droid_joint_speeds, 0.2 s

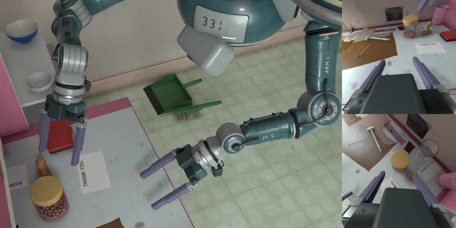R joints 52 54 -53 100 50 -76 43, 455 -271 154, 49 -4 -87, -6 -100 1, 80. L joints 33 22 -66 88 23 -26 18, 419 -54 74, 57 -65 -50, -75 -66 0, 80. Torso joints 517. Camera 863 155 869, -64 -23 -73, -36 93 2

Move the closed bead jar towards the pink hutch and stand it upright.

[0.00, 0.01, 0.01, 0.03, 0.01, -0.01, 0.01, 0.00, 0.00, 0.00, 0.00, 0.00, 0.00, 0.00, 0.00, 0.00, 0.000]
